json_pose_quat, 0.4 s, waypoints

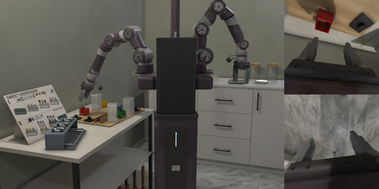R 54 -417 299, 0 0 -100, 92 40 0, 94. L 311 629 139, 17 43 -89, -95 30 -4, 68. Base. Camera -1931 139 592, 98 3 -19, 3 -100 -1
{"right": {"position": [0.054, -0.417, 0.299], "rotation": [0.001, -0.548, -0.836, -0.001], "gripper": 0.094}, "left": {"position": [0.311, 0.629, 0.139], "rotation": [0.201, -0.577, 0.781, 0.126], "gripper": 0.068}, "base": [0.000, 0.000, 0.000]}

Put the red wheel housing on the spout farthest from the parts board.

{"left": {"position": [0.349, 0.635, 0.088], "rotation": [0.213, -0.521, 0.816, 0.132]}}
